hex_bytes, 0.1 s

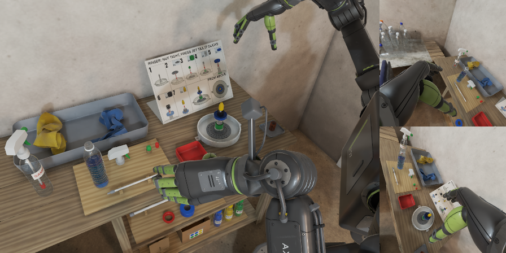R 205 390 794, 0 100 0, -92 0 40, 96, tips 15 -12 123, 21 106 124, 4 106 125, -13 107 122, -28 104 102. L -3 438 353, -22 67 71, 95 -4 32, 96, tips 15 12 123, 21 -106 124, 4 -106 125, -13 -107 122, -28 -104 102. Base. Camera 1694, 1 68 73, 100 -1 0

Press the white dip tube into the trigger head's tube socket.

8038048018008008000008008008008008008008008008008008008008008008007FF7FB8028008008000008008008008008008008008008008008008008008008008E59437A3
